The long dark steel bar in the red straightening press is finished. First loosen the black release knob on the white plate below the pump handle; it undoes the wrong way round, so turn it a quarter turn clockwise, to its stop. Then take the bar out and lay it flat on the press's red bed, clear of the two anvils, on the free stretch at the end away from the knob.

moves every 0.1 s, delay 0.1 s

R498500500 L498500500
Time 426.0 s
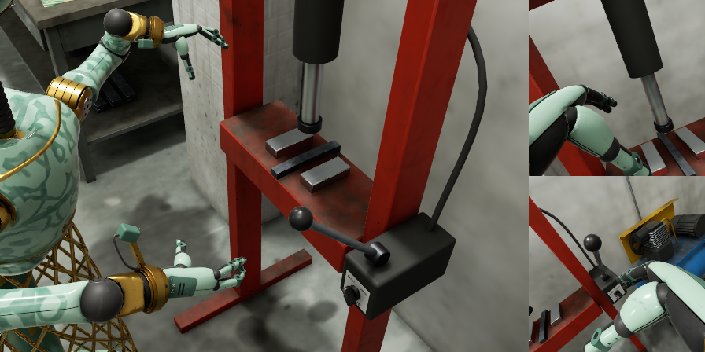C544 R478679391518539590595517474081t513490603i518589604m503590605e393657350 L469672519557581487431538438081t513510603i518411604m503411605e410683548

R498501500 L498501500
R498505500e502505500 L499505500e500504500
R499510500e502511501 L499510500e501509500
R499515500e502516501 L499515499e501514500
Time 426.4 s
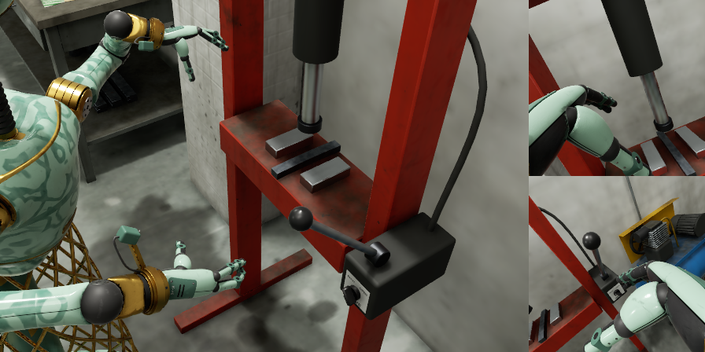C544 R478681391518539590595517474081t513490603i518589604m503590605e393658350 L469674519557581487431538438081t513510603i518411604m503411605e410684548

R499519500e502520500 L499519500e500518500
R498524500e502522499 L498523500e499523500
R498523499e502521500 L498523500e499523500
R498521499e502520500 L498522499e500521500
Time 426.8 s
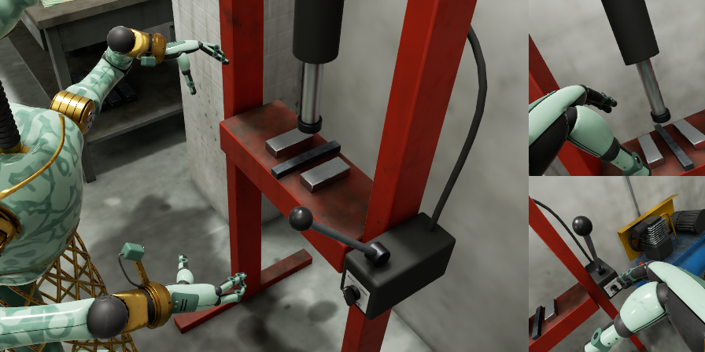C544 R478690391518539590595517474081t513490603i518589604m503590605e393666350 L469683519557581487431538438081t513510603i518411604m503411605e410693548

R498519500e502519501 L499519499e500518500
R498520500e502520501 L499520500e500519500
R499521500e502522500 L498521500e500521500
R499520500e502520500 L498519500e500519500
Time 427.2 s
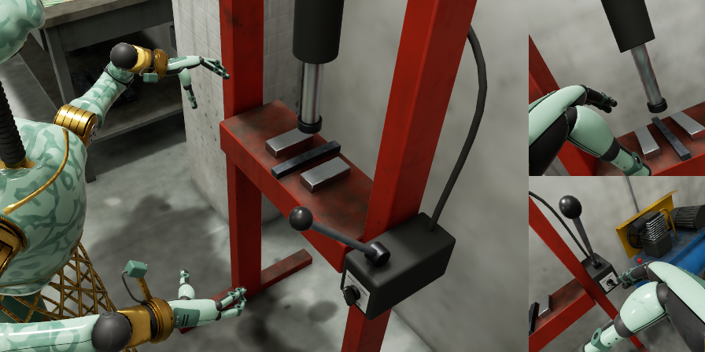C544 R478699391518539590595517474081t513490603i518589604m503590605e393675350 L469692519557581487431538438081t513510603i518411604m503411605e410702548

R498518500e502518501 L499518500e500517500
R498518500e501519501 L499518500e501517500
R498520500e502521501 L499519500e501519500
R499522500e502522500 L499522500e500522500
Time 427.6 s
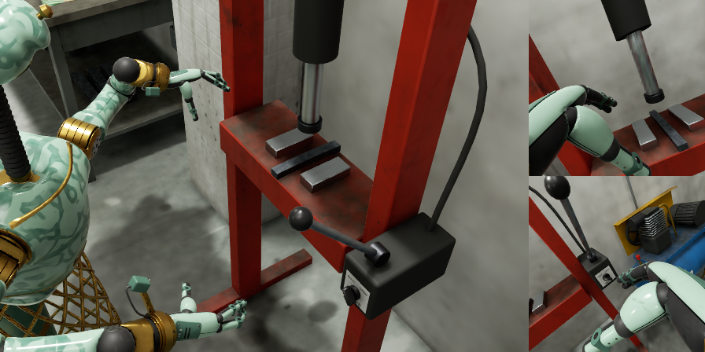C544 R478708391518539590595517474081t513490603i518589604m503590605e393684350 L469701519557581487431538438081t513510603i518411604m503411605e410710548

R499521500e502521500 L498521499e500520500
R499518500e502519501 L498518499e500517500
R498519500e502520501 L499520500e500519500
R498520500e501521500 L499521500e501520500
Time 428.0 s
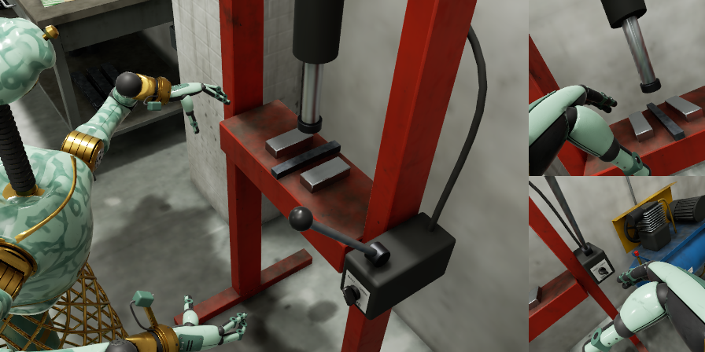C544 R478717391518539590595517474081t513490603i518589604m503590605e393693350 L469710519557581487431538438081t513510603i518411604m503411605e410719548

R499520500e502521500 L498520500e500520500
R499520500e502520500 L498519500e500519500
R498519499e501519501 L499519500e500518500
R498520499e501520501 L499520500e501519500
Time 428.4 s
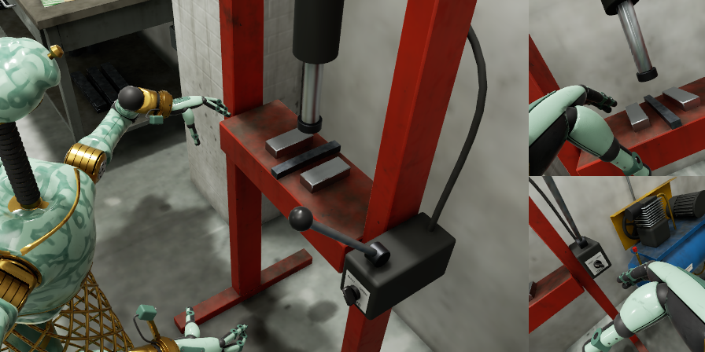C544 R478726391518539590595517474081t513490603i518589604m503590605e393702349 L468719519557581487431538438081t513510603i518411604m503411605e410729548

R499519500e502521501 L499519500e501518500
R499515500e502519501 L499514500e502514500
R498510500e501513501 L499510499e502509500
hold
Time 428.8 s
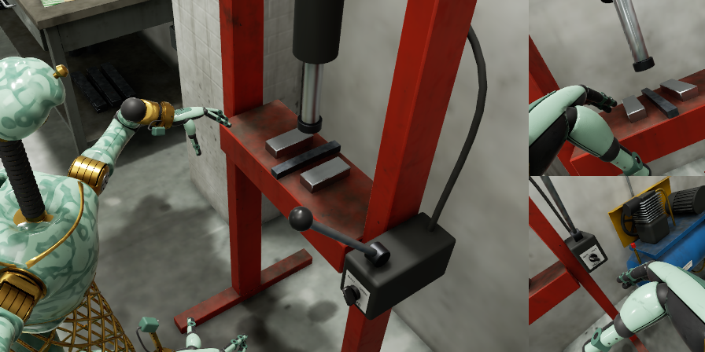C544 R478733390518539590595518474081t513490603i518589604m503590605e393710350 L469726519557581487431538439081t513510603i518411604m503411605e410737548

L498501500
hold
R499501500
hold
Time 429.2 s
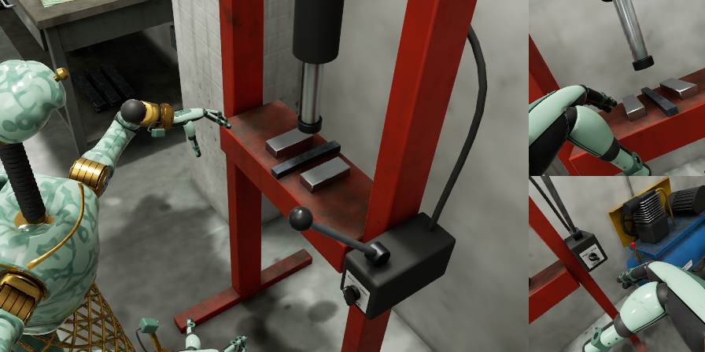C544 R478734391518539590595517474081t513490603i518589604m503590605e393712350 L468727519557581487431538438081t513510603i518411604m503411605e410738548

hold
Rt508504501i500503499m500501500
Rt534525500i501510495m500509498
Rt549551488i503523486m500518496
Rt541571470i504527480m500533485
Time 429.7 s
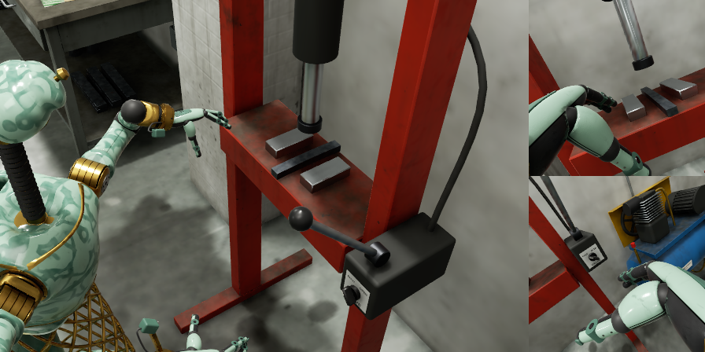C544 R478734391518539590595517474081t534501605i518594602m503595605e393712350 L468727519557581487431538438081t513510603i518411604m503411605e410738548

Rt506575460
Ri502511490m500519486
Rt487525485i501505495
Rt490507498i501501499m500501499
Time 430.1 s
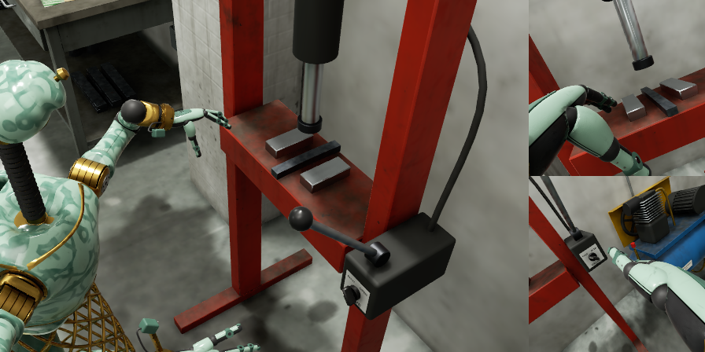C544 R478734391518539590595517474029t557580566i522617586m503626589e393712350 L468727519557581487431538438081t513510603i518411604m503411605e410738548

Rt494498506i502495505m500470517
Rt489491511i502488510m501425510
Rt483486512i502483513m501411474
Rt481486508i502486509m501439450
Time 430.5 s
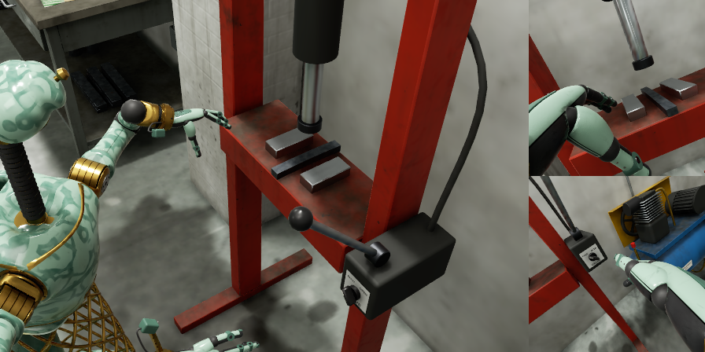C544 R478734391518539590595517474002t545578573i524610592m504575605e393712350 L468727519557581487431538438081t513510603i518411604m503411605e410738548

Rt485492504i501491505
Rt493496501i500492504
Rt498497501i499493503m500501494
Rm500500497
